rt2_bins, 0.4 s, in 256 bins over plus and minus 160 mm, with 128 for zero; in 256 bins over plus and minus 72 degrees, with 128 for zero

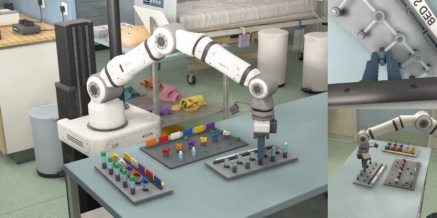R 738 135 912, 0 0 -100, -64 77 0, 13. Base. Camera 1713 -1031 1604, -74 59 -34, 63 77 -3

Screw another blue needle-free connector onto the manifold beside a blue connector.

0 127 129 126 128 128 128 255 128 128 128
